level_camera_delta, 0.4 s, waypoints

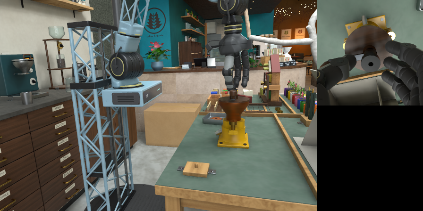R 271 121 874, 3 100 3, 56 -4 83, 47, tips 0 -36 176, 30 33 178, 0 34 178, -30 34 178. Camera 349, -1 21 98, 100 6 0

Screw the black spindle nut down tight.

R502500499500422500499t500500500i500500499m500500500r500500500
